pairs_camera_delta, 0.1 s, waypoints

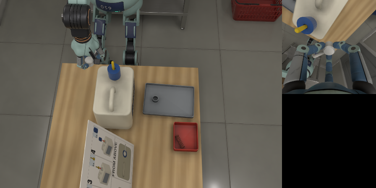R -192 -124 1218, 0 44 90, -100 2 -1, 24, tips 0 -20 146, 18 10 146, -17 10 146. Camera 1310, -1 -45 -89

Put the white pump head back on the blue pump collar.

position x=+19 y=-7 z=-16 rotation rx=+0.0 ry=-2.2 rz=-4.4 grip=-14 thumb thumb_x=+0 thumb_y=+10 thumb_z=-5 index index_x=-14 index_y=-8 index_z=-7 middle middle_x=+14 middle_y=-8 middle_z=-8
